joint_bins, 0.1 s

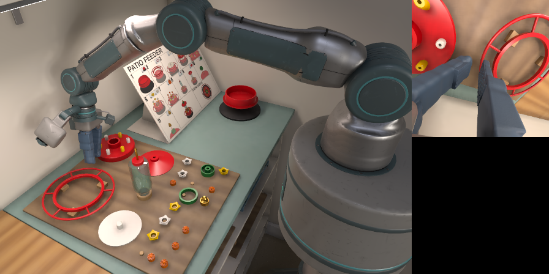R joints -10 73 52 16 58 -16, 735 186 58, -7 23 -97, -29 93 24, 16. Torso joints 337. Base. Camera 64 645 694, 39 -69 -61, -88 -48 -1

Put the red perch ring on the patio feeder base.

128 128 130 128 126 128 45 128 128 128 128
